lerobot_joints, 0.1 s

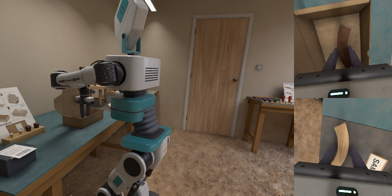R joints 64 69 -77 85 82 -77 -90, 455 -464 14, 0 1 -100, 96 26 0, 54. L joints 80 3 -96 71 83 -81 -13, 479 -28 28, -1 0 -100, -99 -15 1, 39. Torso joints 309. Base. Camera -419 777 434, 43 -88 -20, -89 -45 5
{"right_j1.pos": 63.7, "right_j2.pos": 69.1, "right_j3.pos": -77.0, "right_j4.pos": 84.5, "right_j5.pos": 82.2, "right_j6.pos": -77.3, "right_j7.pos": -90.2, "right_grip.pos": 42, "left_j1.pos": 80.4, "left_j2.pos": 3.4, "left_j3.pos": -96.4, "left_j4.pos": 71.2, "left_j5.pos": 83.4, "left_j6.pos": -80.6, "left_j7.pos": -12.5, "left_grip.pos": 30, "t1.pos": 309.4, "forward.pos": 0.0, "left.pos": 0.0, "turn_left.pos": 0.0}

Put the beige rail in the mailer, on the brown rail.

{"right_j1.pos": 63.7, "right_j2.pos": 68.9, "right_j3.pos": -77.1, "right_j4.pos": 84.2, "right_j5.pos": 82.2, "right_j6.pos": -77.4, "right_j7.pos": -90.3, "right_grip.pos": 11, "left_j1.pos": 79.4, "left_j2.pos": 3.3, "left_j3.pos": -97.1, "left_j4.pos": 71.1, "left_j5.pos": 82.1, "left_j6.pos": -79.4, "left_j7.pos": -12.1, "left_grip.pos": 42, "t1.pos": 309.4, "forward.pos": 0.0, "left.pos": 0.0, "turn_left.pos": 0.0}
